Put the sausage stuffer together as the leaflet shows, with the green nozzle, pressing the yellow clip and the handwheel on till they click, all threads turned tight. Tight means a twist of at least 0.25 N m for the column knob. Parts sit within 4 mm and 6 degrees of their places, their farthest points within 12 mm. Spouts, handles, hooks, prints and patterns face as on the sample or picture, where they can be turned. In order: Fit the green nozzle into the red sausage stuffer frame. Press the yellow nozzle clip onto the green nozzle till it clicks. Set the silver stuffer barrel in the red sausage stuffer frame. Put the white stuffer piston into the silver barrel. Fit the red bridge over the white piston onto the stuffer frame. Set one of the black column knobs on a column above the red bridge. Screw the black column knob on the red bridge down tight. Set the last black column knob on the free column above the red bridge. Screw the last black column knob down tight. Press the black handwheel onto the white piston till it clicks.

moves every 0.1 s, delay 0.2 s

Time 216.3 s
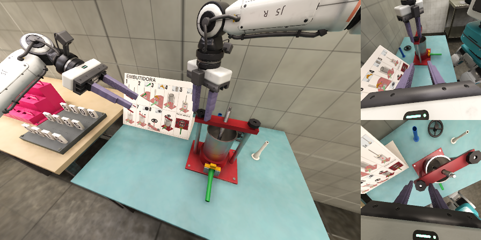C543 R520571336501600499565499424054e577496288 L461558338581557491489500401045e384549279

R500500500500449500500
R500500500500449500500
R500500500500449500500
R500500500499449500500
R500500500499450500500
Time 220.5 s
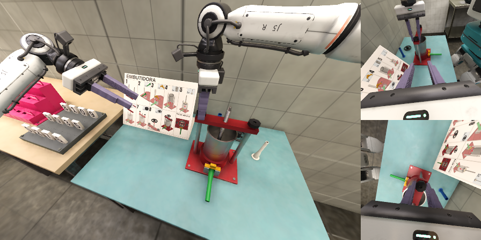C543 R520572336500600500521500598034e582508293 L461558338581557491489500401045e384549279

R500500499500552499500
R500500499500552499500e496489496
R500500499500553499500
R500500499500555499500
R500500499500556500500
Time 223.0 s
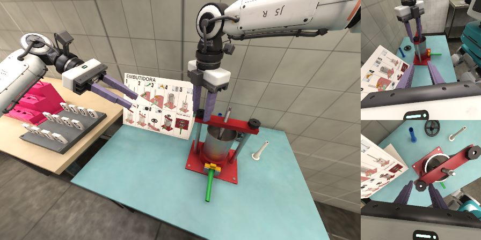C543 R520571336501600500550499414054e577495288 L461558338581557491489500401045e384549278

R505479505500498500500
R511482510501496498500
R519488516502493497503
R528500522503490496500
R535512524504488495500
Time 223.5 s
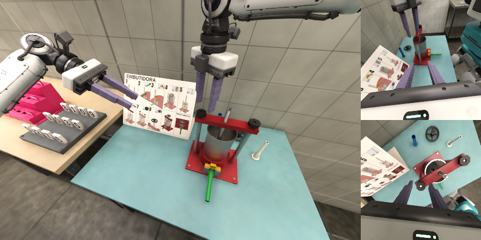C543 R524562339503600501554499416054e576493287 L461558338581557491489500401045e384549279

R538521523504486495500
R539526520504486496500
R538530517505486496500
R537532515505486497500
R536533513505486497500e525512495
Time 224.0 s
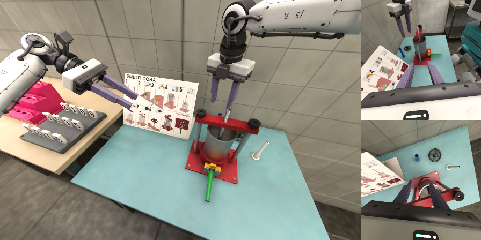C543 R544571351509599510573500432057e584498287 L461558338581557491489500401045e384549278

R535535512506486497500e525512494
R534535511506486498500e526515493
R533536510506486498500e526519493
R532538509506485498500e529527492
R531538509506485498500e527527491
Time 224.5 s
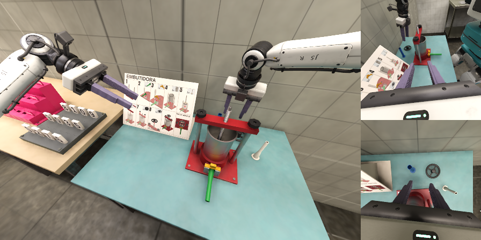C543 R562589358510597521588501452057e599506285 L461558338581557491489500401045e384549278

R530538509507486497500e525529490
R529538509507486497500e523530489
R526534508506487498500e518525490
R521528507506490498500
R515520505505493499500
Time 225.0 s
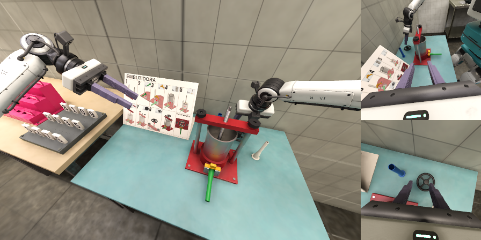C543 R580612363506593536598501482057e613521280 L461558338581557491489500401045e384549278

R509513503503495499500
R505506501
hold
hold
hold
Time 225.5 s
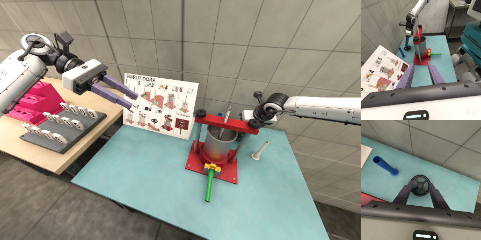C543 R586621365504591542600500492057e617528277 L461558338581557491489500401045e384549278

R500503501500501500500
R500508502500502500500
R500514503500502501500
R500518504500503501500
R500519504e497516504
R501518503500501500500
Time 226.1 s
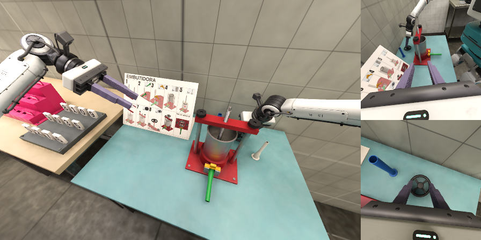C543 R587624366504591542600500490057e616530278 L461558338581557491489500401045e384549278

R502513502
R500506502
R499503500
hold
hold
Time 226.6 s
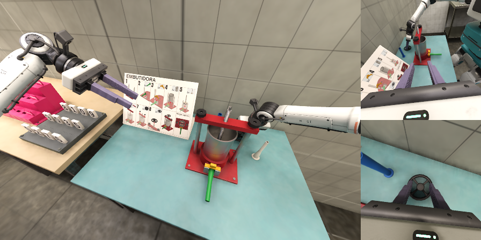C543 R587632367505591542599500488057e614535280 L461558338581557491489500401045e384548279

hold
R500500500500500500460
R500500500500500500460
R500500500500500500460
R500500500500500500460
R500500500500500500469
hold
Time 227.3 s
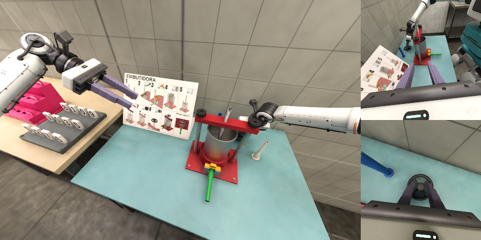C543 R587632367505591542599500488031e614535280 L461558338581557491489500401045e384548279

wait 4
R500496500
R500490500
R499481500500498500500
R498472498500497499500
R496462497500494499500
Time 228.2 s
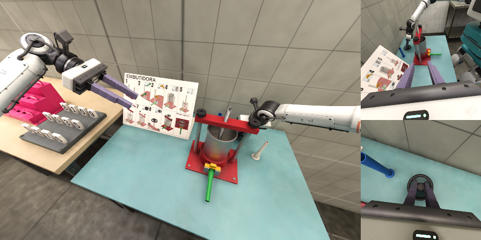C543 R587629367505591542599500488024e615534280 L461558338581557491489500401045e384548278

R494455495500492499500
R491451493500490499500e509477486
R489450491500489498500
R487450489500490498500
R486451488500490499500
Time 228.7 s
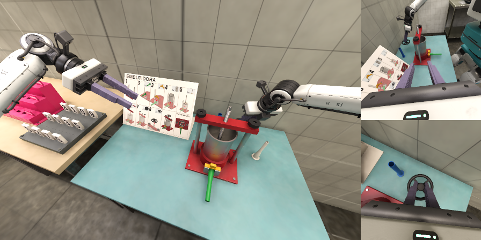C543 R583606364500590543600498503024e620525274 L461558338581557491489500401045e384549278

R484451487500490499500
R483452486500491499500
R481454485500492499500
R479455483500492500500e498481493
R477456482499493500500
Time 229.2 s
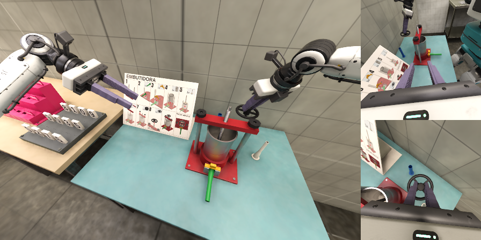C543 R574578357495590544598496521024e623516267 L461558338581557491489500401045e384549278

R476457481499493500500
R473460479499493500500
R471462477499493501500
R467467475499493501500
R465474474499493501500
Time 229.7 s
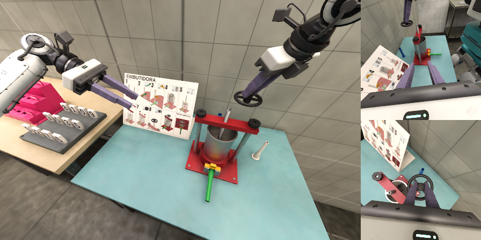C543 R562556347489590542594495534024e620507265 L461558338581557491489500401045e384549278

R467485475498494502500e492487500
R471494477498495502500
R478502484499497502500
R486508490499498501500
R493509495
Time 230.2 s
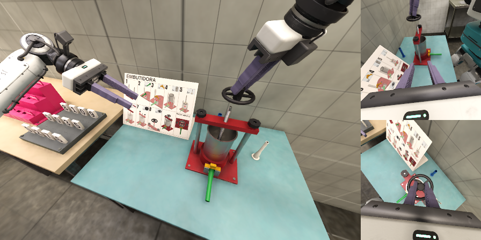C543 R543544332482591538589499545024e616499265 L461558338581557491489500401045e384549279

R498507499
R500504501
hold
hold
hold
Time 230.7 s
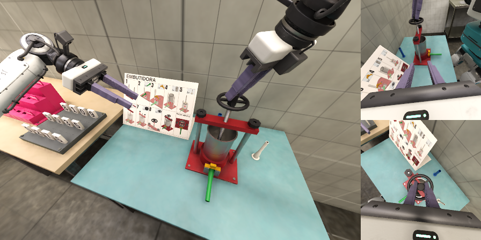C543 R541548331481591537589500546024e616500266 L461558338581557491489500401045e384549278

R500503499500500501500
R500506499
R501507499500500501500
R501506500
R500505500
R500505500
